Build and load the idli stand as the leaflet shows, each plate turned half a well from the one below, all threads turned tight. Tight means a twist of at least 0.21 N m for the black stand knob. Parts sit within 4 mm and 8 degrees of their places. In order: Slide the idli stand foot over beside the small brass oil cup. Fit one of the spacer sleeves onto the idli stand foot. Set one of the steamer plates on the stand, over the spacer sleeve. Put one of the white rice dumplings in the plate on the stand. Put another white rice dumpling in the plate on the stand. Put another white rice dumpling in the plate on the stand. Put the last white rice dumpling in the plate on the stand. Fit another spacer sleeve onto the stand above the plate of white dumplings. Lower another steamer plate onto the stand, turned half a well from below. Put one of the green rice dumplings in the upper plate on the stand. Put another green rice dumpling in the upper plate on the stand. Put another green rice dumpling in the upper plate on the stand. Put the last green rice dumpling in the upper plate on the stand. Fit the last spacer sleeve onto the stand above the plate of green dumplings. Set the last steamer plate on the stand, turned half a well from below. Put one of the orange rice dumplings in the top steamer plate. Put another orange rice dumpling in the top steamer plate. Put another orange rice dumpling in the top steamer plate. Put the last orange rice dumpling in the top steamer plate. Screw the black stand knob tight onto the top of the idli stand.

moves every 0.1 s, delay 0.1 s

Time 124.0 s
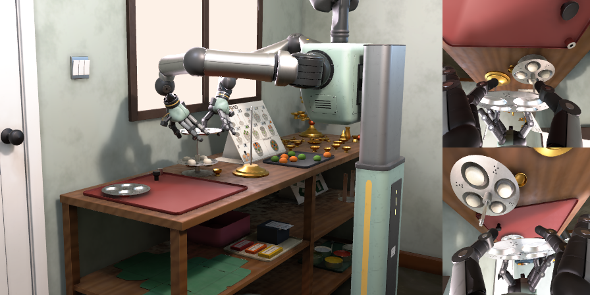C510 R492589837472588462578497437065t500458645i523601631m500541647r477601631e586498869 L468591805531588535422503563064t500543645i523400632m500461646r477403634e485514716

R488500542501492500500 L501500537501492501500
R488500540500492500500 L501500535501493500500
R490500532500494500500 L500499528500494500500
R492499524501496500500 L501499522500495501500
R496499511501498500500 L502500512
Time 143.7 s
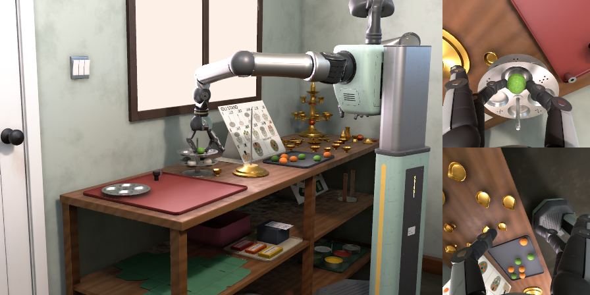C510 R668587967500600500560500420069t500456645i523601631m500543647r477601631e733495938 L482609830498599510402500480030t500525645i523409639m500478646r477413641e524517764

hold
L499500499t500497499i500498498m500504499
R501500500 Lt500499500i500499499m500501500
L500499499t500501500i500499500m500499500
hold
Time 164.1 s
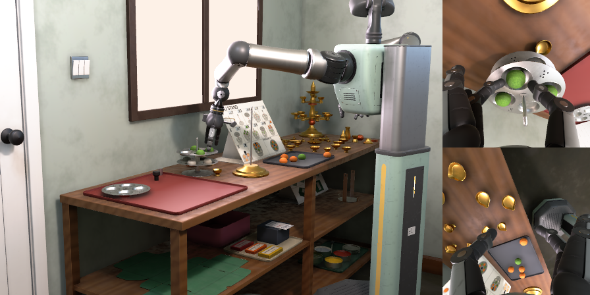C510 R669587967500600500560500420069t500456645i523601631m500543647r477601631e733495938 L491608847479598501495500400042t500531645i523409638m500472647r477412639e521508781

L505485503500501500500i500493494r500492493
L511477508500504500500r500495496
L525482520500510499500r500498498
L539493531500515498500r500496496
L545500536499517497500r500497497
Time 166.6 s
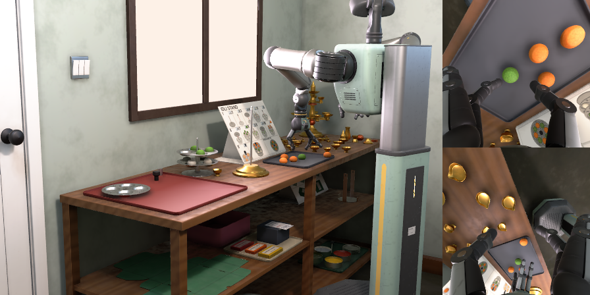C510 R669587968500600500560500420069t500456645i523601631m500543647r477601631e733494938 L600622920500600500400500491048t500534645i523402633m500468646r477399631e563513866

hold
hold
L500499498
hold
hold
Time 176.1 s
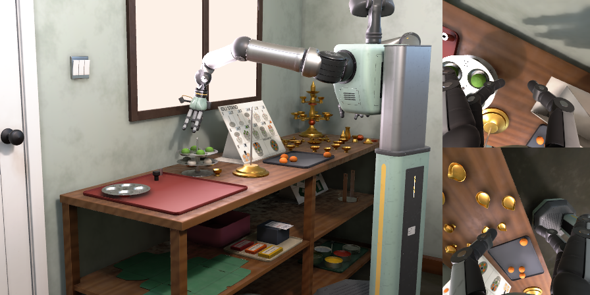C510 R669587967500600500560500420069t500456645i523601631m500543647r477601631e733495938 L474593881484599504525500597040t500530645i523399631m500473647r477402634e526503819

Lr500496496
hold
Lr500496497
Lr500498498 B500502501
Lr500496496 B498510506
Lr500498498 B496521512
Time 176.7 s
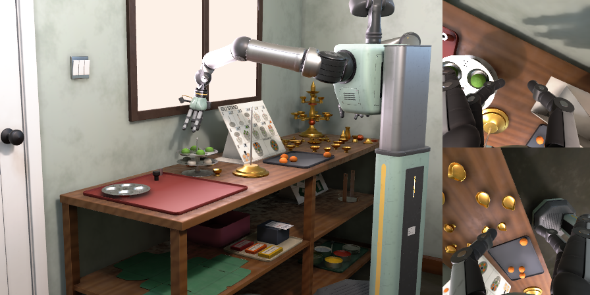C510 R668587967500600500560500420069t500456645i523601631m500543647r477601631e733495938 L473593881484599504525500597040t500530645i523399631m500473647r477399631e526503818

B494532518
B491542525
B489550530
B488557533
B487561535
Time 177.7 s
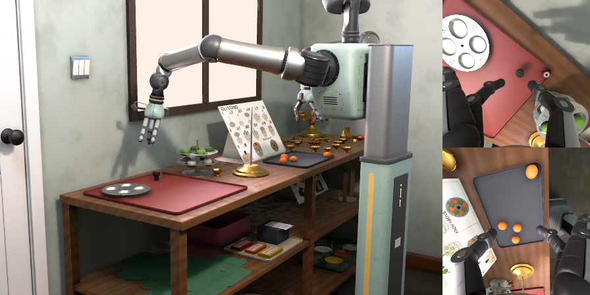C510 R598587918500600500577500436069t500456645i523601631m500543647r477601631e664495901 L428594789484599501502500600040t500530645i523399631m500473647r477397629e493503736

B490550530
B491542525
B493533520
B496522513
B499511507
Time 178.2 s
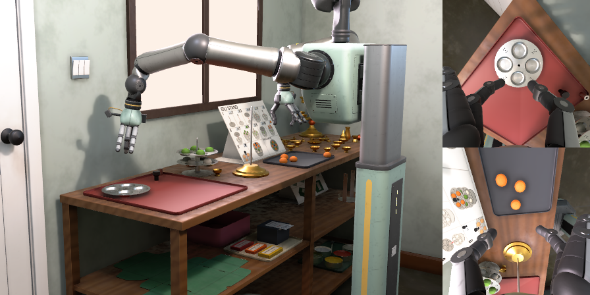C510 R574587893500600500582500443069t500456645i523601631m500543647r477601631e645495886 L416594750484599499493499600040t500530645i523399631m500473647r477397629e487503708

hold
hold
hold
hold
hold
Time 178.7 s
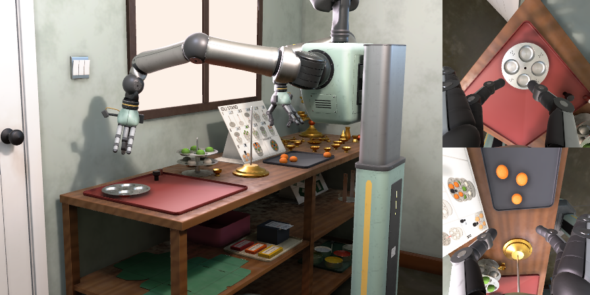C510 R572588892500600499583500444069t500456645i523601631m500543647r477601631e642495885 L416593746484599499492500600040t500530645i523399631m500473647r477397629e486503704

hold
hold
hold
L502499502t500499500i500498498
L505503513500504502500m500501500
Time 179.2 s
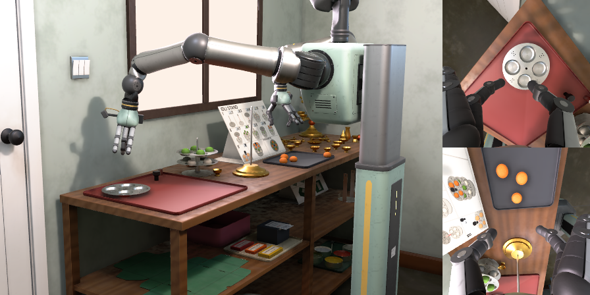C510 R571587891500600500583500444069t500456645i523601631m500543647r477601631e642495884 L415594746484599499491500600040t500530645i523399631m500473647r477397629e486503704

L509507527500509504500t500495499i500501500m500507499r500503503
L513511542500514505500t500498500i500498498m500501500r500500501
L516514551500517506500t500498500m500502500
L517515555501518507500i500497498m500499500
L517515555502518507500i500496496r500499499
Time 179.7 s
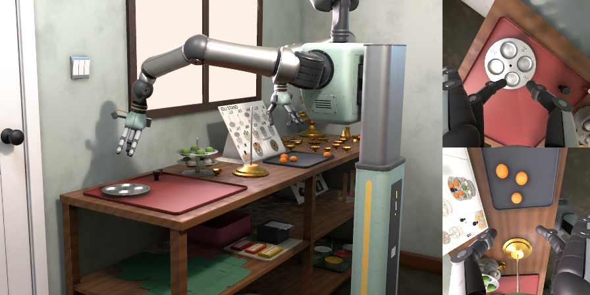C510 R571587891500600500583500444069t500456645i523601631m500543647r477601631e642495884 L420598763477597502511500599034t500527645i523401632m500475646r477398630e486505710

L517515555502518507500i500497497
L517515555503518507500
L517515555504519507500
L516515554504519507500
L515515554504518506500
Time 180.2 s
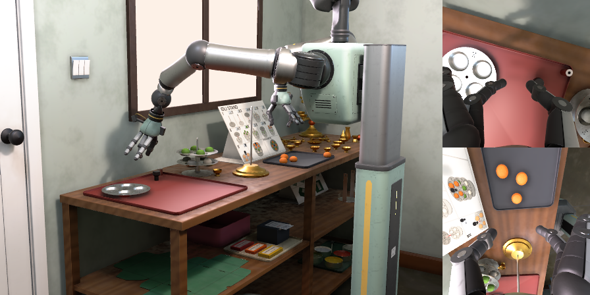C510 R571587891500600500583500444069t500456645i523601631m500543647r477601631e642495884 L428607794468593516544500590034t500527645i523397629m500475646r477399630e487509723

L515515554505518506500
L515515553505518506500
L514515550505517505500
L511517537504512504500
L507518521503507502500
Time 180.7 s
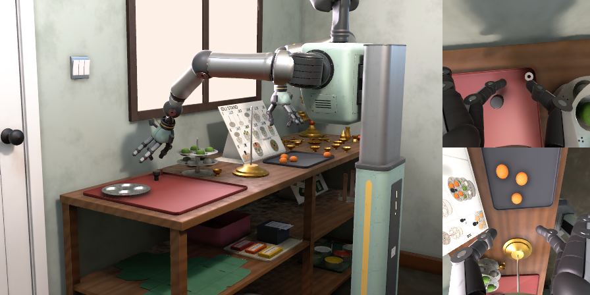C510 R571587891500600500583500444069t500456645i523601631m500543647r477601631e642495884 L436616824467588534571500570034t500527645i523397629m500475646r477399630e491518739

L503511507
hold
hold
hold
hold
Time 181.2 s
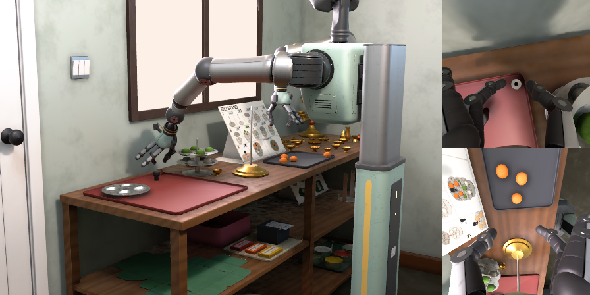C510 R571587891500600500583500444069t500456645i523601631m500543647r477601631e642495884 L438621830468587538575499566034t500527645i523397629m500475646r477399630e493523743

L500499499
hold
hold
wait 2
L500499497
L500499496
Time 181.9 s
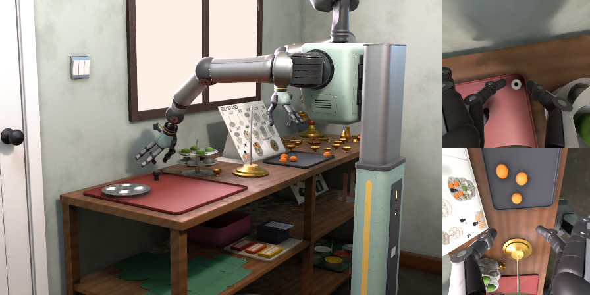C510 R571587891500600500583500444069t500456645i523601631m500543647r477601631e642495884 L438621830468587538575499566034t500527645i523397629m500475646r477399630e493523743

hold
L500499498
hold
hold
L502507498t500498500m500501500
L502514499t500495500m500504500
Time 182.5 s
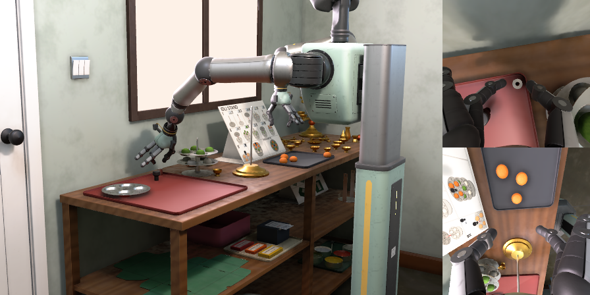C510 R571587891500600500583500444069t500456645i523601631m500543647r477601631e642495884 L438621829468587538575499566034t500527645i523397629m500475646r477399630e493523742

L502516499
L502514499t500495500m500504500
L501512499t500495500m500504500
L501510499t500495500m500504500
Lt500495500m500504500
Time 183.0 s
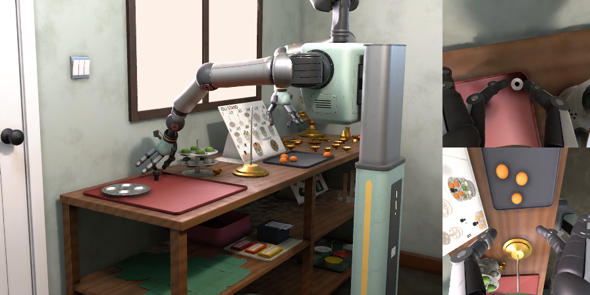C510 R571587891500600500583500444069t500456645i523601631m500543647r477601631e642495884 L438629830468587538575499566024t500521645i523397629m500480646r477399630e494528744

Lt500495500m500504500
L501499498t500497499i500501501m500505499r500499499
Lt500492496i500505504m500514494r500502501
Lt500486494i500506505m500523490r500505504
L501496499t500486494i500506505m500523490r500507505
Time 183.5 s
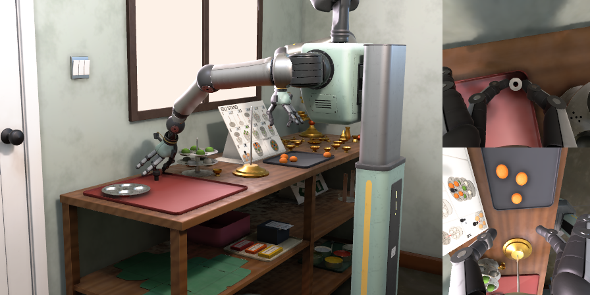C510 R571587891500600500583500444069t500456645i523601631m500543647r477601631e642495884 L438630830468587538575499566018t500517645i523399630m500482646r477400631e494529744

L502483499t500485494i500506505m500523490r500505504
L506467499i500506505r500503502
L515455501i500507505r500501501
L525450502i500507504r500501501
L532447504i500506504r500502501
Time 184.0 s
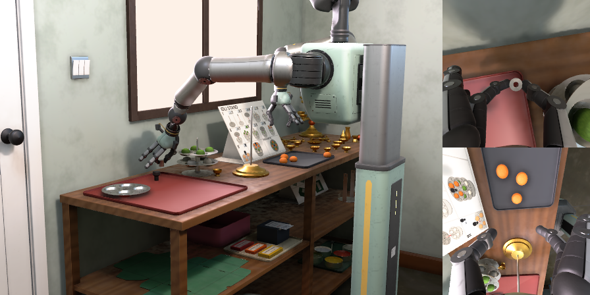C510 R571587891500600500583500444069t500456645i523601631m500543647r477601631e642495884 L441618830468587538575499566016t500517644i523408638m500483646r477410639e492520741

L536447505i500507504
L542452507499501500500i500507504e506466501
L546461507i500504502e509469505
L553470509i500503501
L555482508
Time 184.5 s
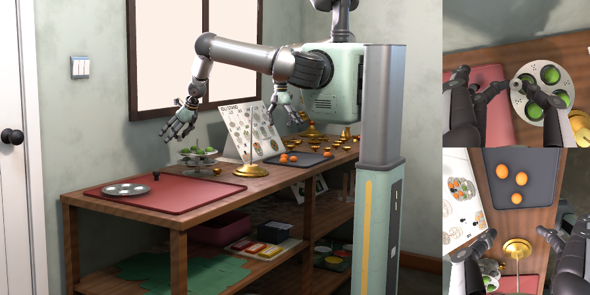C510 R571587891500600500583500444069t500456645i523601631m500543647r477601631e642495884 L462592834467586538576500565016t500517644i523418643m500483646r477416643e493500738

L547492507i500503501r500495497
L535497505i500503501
L519499503500500500500
hold
hold
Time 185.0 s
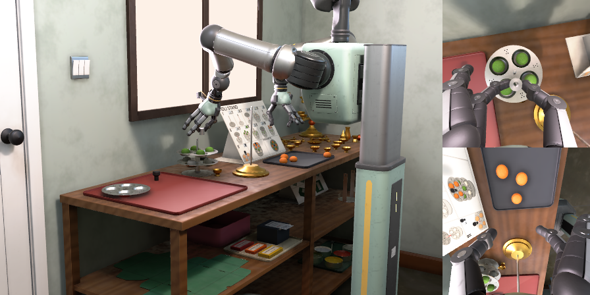C510 R571587891500600500583500444069t500456645i523601631m500543647r477601631e641495884 L483588838467587538576500565016t500517644i523422645m500483646r477413641e497495743

hold
hold
hold
hold
L494500504
L487502509
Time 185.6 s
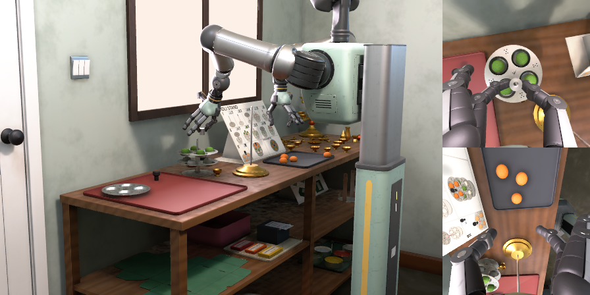C510 R571587891500600500583500444069t500456645i523601631m500543647r477601631e642495884 L483588838467587538576500565016t500517644i523422645m500483646r477412641e497495743

L486504509
L489506507
L495506503
L499505500
L500505498
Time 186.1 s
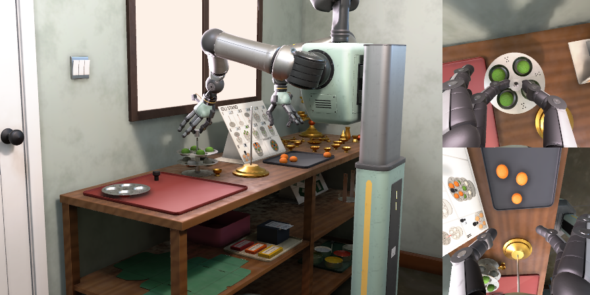C510 R571587891500600500583500444069t500456645i523601631m500543647r477601631e642495884 L477591842468587538576500565016t500517644i523422645m500483646r477412641e498498746

L501505498
hold
hold
hold
hold
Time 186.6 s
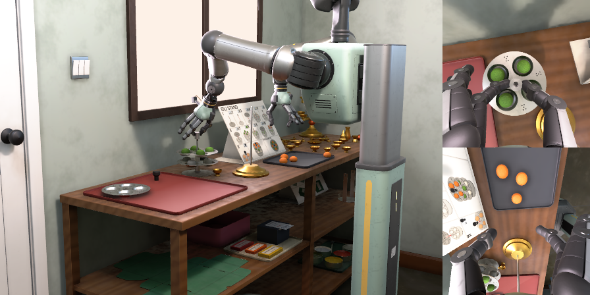C510 R571587891500600500583500444069t500456645i523601631m500543647r477601631e642495884 L478593842467587538576500565016t500517644i523422645m500483646r477412641e498500747

L500509498
L500520499
L500526499
L500524498
L500518498
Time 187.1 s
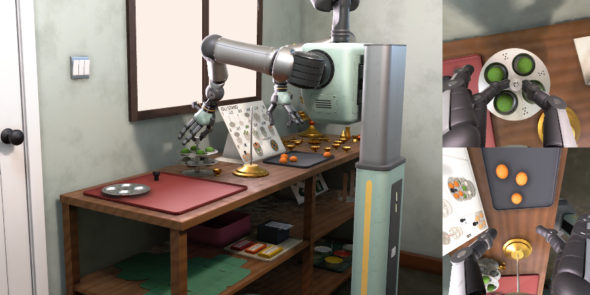C510 R571587891500600500583500444069t500456645i523601631m500543647r477601631e642495884 L478601843468587538576500565016t500517644i523422645m500483646r477412641e498506748

L500512498
hold
L500501498
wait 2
L500500498t500492497m500512496
L499501498t500499500m500501500
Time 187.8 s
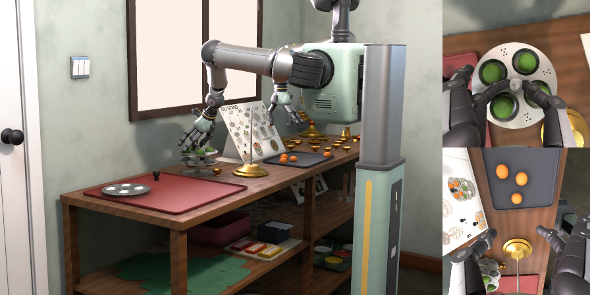C510 R571587891500600500583500444069t500456645i523601631m500543647r477601631e642495884 L478606842467587538576500565016t500517644i523422645m500484646r477412641e497508749

L499500499t500501500m500499500
hold
L500498499t500500499m500499500
L501497498t500501500m500499500
L505489494t500505500i500498499m500495500
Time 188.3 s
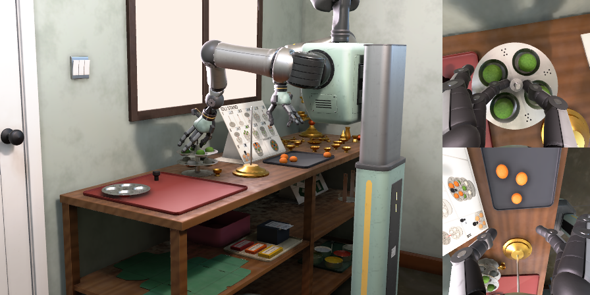C510 R571587891500600500583500444069t500456645i523601631m500543647r477601631e641495884 L477606842467587538576500565020t500519645i523422645m500482646r477412641e497508749

L511481492500498500500t500510500i500488494m500491500r500493495
L519483496498491497500t500510500i500483491r500491493
L526492503495484494500t500507500i500486492r500494495
L527503510493479493500t500503500i500488491r500496497
L524510513493478492500i500495496r500491492
